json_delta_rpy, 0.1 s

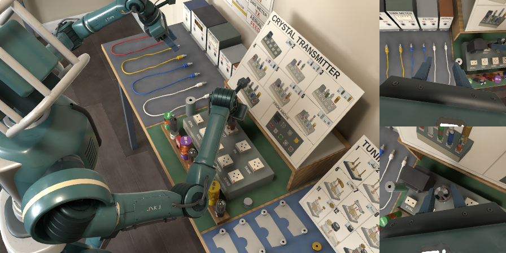R 607 43 134, 40 33 -85, 64 -77 0, 36. L 519 327 265, 52 -13 -84, -26 -96 -1, 50. Base. Camera 118 -671 1080, 27 59 -76, 91 -42 0

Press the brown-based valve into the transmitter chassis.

{"right": {"grip": 0.26}}
